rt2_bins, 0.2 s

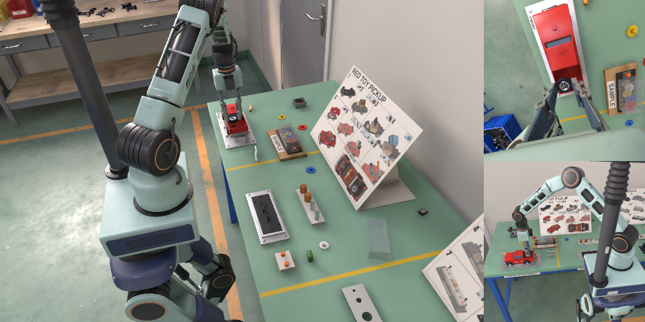R 283 486 104, 1 -2 -100, 100 1 1, 35. Base. Camera 148 -687 835, 10 77 -63, 98 -20 -9

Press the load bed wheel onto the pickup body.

0 128 130 126 128 128 128 255 128 128 128
